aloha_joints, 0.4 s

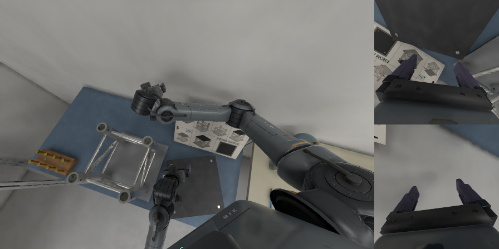R joints 50 17 -65 97 22 -100 45, 618 -74 1094, 69 -29 -67, 25 96 -16, 94. L joints -22 12 -41 128 2 -78 15, 260 -11 895, 26 -35 -90, 43 87 -22, 94. Torso joints 506. Base. Camera 209 -27 1613, 32 -18 -93, -49 -87 0
[-0.386, 0.215, -0.723, 2.236, 0.042, -1.359, 0.261, 1.00, 0.877, 0.290, -1.136, 1.699, 0.391, -1.747, 0.787, 1.00, 0.506, 0.000, 0.000, 0.000]

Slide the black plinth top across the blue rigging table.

[-0.388, 0.216, -0.724, 2.237, 0.042, -1.358, 0.262, 1.00, 0.879, 0.291, -1.140, 1.700, 0.392, -1.750, 0.790, 1.00, 0.506, 0.010, 0.006, -0.065]
